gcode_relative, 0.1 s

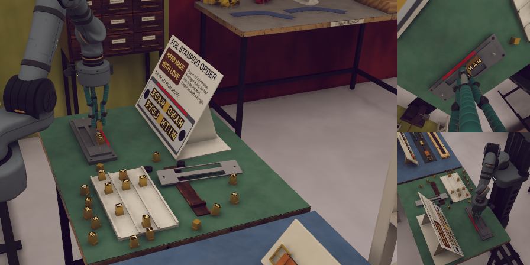R 425 321 64, 0 -1 -100, 2 -100 1, 21. Base. Camera 80 -1230 853, 37 81 -47, 91 -40 2

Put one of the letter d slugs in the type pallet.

G91 G1 X0.0 Y0.0 Z0.0 A0.0 B0.0 C0.0 S15.4
